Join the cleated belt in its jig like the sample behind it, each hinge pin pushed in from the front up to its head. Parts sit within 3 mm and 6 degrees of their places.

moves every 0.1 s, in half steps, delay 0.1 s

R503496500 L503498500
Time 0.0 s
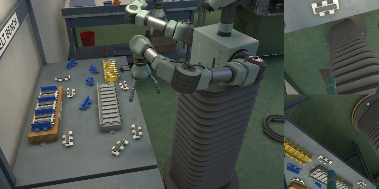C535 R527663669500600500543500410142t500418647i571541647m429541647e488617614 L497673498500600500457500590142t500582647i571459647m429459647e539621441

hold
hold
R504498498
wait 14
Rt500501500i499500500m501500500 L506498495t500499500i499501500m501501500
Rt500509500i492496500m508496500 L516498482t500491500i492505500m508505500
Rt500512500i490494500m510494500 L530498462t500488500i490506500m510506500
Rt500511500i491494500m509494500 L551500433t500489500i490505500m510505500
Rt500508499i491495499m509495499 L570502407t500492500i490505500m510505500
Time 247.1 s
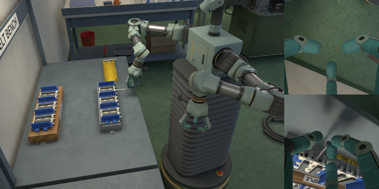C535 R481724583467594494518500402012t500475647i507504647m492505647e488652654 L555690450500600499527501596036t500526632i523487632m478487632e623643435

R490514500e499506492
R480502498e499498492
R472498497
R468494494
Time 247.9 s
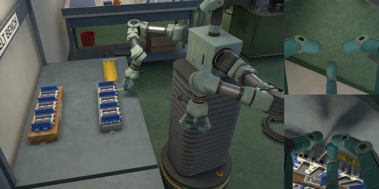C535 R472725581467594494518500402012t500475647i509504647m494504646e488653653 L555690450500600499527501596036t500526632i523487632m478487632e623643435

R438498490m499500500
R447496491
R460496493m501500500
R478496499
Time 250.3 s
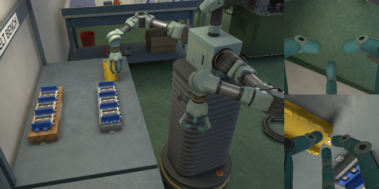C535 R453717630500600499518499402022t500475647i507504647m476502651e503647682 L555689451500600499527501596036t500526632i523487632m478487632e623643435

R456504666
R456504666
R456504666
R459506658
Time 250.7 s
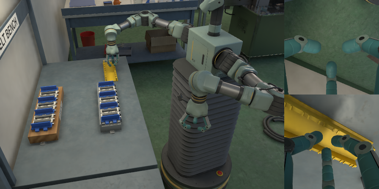C535 R446718655500600499518499402022t500475647i507504647m476502651e508648688 L555690451500600499527501596036t500526632i523487632m478487632e623643435

R461506645
R467508620
R477514587
R487514552
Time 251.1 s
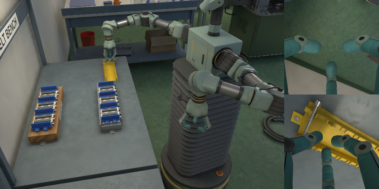C535 R439720679500600499518499402022t500475647i507504647m476502651e509650689 L555690451500600499527501596036t500526632i523487632m478487632e623643435

R495508524
hold
hold
hold
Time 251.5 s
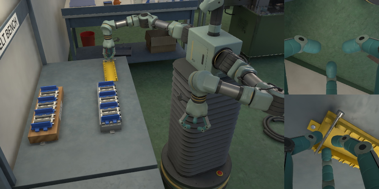C535 R437722686500600500518500402022t500475647i507504647m476502651e507652688 L555690451500600499527501596036t500526632i523487632m478487632e623643435

hold
hold
R504496498
hold
R504496498
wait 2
R503510500
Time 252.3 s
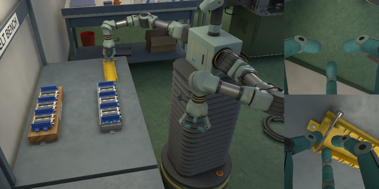C535 R437722686500600500518500402022t500475647i507504647m476502651e507652688 L555690451500600499527501596036t500526632i523487632m478487632e623643435

R504524501
R504534501
R504534501
R504522501
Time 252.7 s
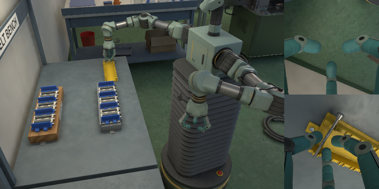C535 R438726686500600500518500402022t500475647i507504647m476502651e507654688 L555690451500600499527501596036t500526632i523487632m478487632e623643435

R504510501500500500500
hold
R503498500
hold
Ri501500501
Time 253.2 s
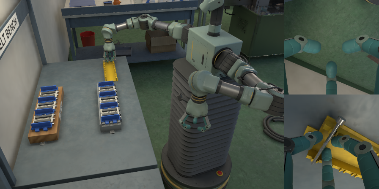C535 R438729686500600500518500402022t500475647i507504646m476502651e507655688 L555690451500600499527501596036t500526632i523487632m478487632e623643435

Rt500505500i497498500m520500495
hold
Rt500505500
Rt500505500
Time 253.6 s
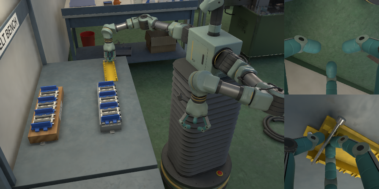C535 R438729686500600500518500402008t500480647i505502647m492503648e507655687 L555690451500600499527501596036t500526632i523487632m478487632e623643435

Rt500505500
Rt500505500
Rt500502499i495498498m506498497
Rt500504498i493497496m509496495
R503496500
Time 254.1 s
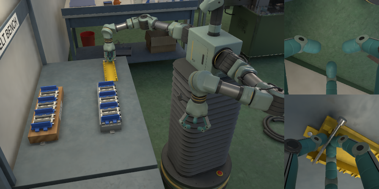C535 R438729686500600500518500402005t500483647i506502647m493503648e507655688 L555690451500600499527501596036t500526632i523487632m478487632e623643435

R503486500t500505498i492496496m510495495
R504476498
R507462490
R512456477
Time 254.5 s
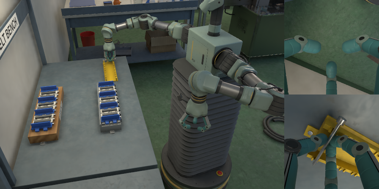C535 R438727686500600500518500402003t500484647i505502647m494502648e507653688 L555690451500600499527501596036t500526632i523487632m478487632e623643435

R527456446e512472514
R543462413
R559470382
R567476363
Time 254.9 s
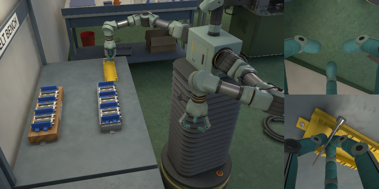C535 R442721676500600500518500402003t500484647i505502647m494502648e511649692 L555690451500600499527501596036t500526632i523487632m478487632e623643435

R571480354
R573482352
R572482350498500499500
R572484350e469488468
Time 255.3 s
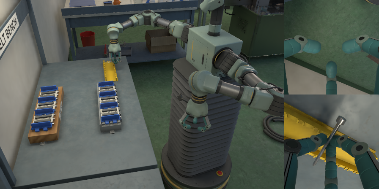C535 R454718652500600500518500402003t500484647i505502647m494502648e511648692 L555690451500600499527501596036t500526632i523487632m478487632e623643435

R573484352e458484452
R571484351
R568486352
R563486348
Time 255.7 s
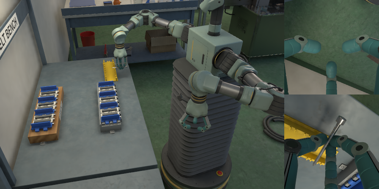C535 R464716630500600500518500402003t500484647i505502647m494502648e506646686 L555690451500600499527501596036t500526632i523487632m478487632e623643435

R548494345
R533504346
R513522359
R503536381
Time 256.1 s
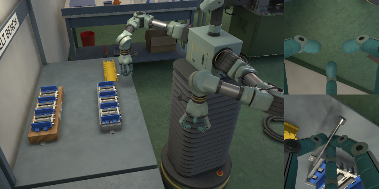C535 R473715605500600500518500402003t500484647i505502647m494502648e496645670 L555690451500600499527501596036t500526632i523487632m478487632e623643435

R498546422
R499544460e481524454
R501532488
hold
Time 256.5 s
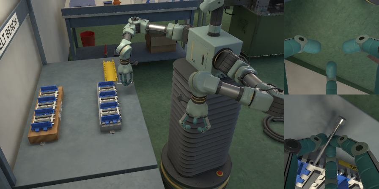C535 R473723588501600500518500402003t500484647i505502647m494502648e489650655 L555690450500600500527500596036t500526632i523487632m478487632e623643435

hold
hold
hold
hold
hold
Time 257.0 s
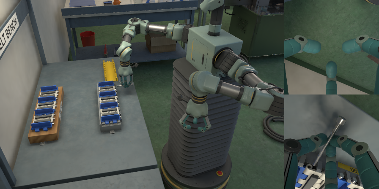C535 R473724588500600500518500402003t500484647i505502647m494502648e489650655 L555690450500600500527500596036t500526632i523487632m478487632e623643435

R501498506
hold
hold
hold
hold
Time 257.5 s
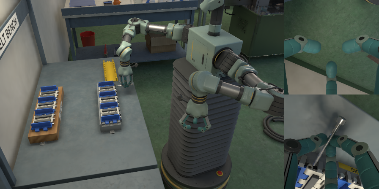C535 R473724588500600500518500402003t500484647i505502647m494502648e489650656 L555690451500600499527501596036t500526632i523487632m478487632e623643435

R492500501500504497500
R481504499501506496500
R475504497501506496500
R472502497
R470498498
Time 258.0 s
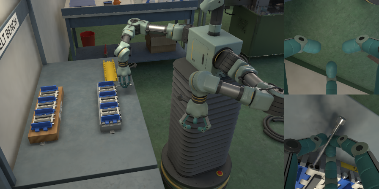C535 R470725588503600500515500401003t500484647i505502647m494502648e488651654 L555690450500600499527501596036t500526632i523487632m478487632e623643435

R466498495
R466498495
R468498496
hold
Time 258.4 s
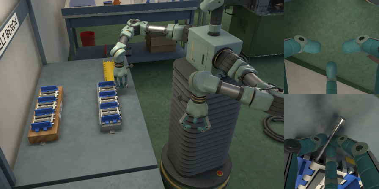C535 R464725587503600500515500401003t500484647i505502647m494502648e487651651 L555690450500600499527501596036t500526632i523487632m478487632e623643435

R490498500
Rm508496496
hold
hold
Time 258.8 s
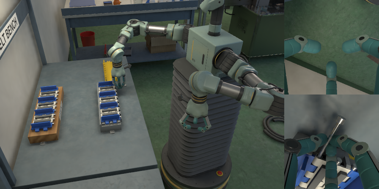C535 R463725586503600500515500401003t500484647i506501648m495502648e487651650 L555690451500600499527501596036t500526632i523487632m478487632e623643435

hold
Rt500498499i500503500m499502500
Rt500498500
Rt500498500i500503500m499503500
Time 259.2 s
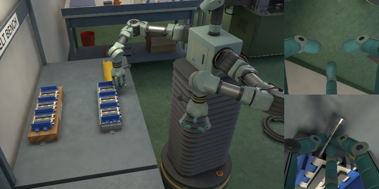C535 R462725586503600500515500401005t500482646i508502648m495502648e487651650 L555690450500600499527501596036t500526632i523487632m478487632e623643435

Rt500498500i500502500m499502500
Rt500498500m499502500
Rt500498500m498501500
Rt500498500m498500500
Rt500498500m498499500
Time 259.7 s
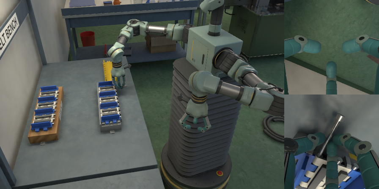C535 R462725586503600500515500401009t500478647i510505649m497502646e487651650 L555690450500600499527501596036t500526632i523487632m478487632e623643435

Rt500498500m497499500
Rt500498500m497499500
Rt500497500m497499500
Rt500497500
hold
Rm496500502
R502490504499500504500i497499498m489505505
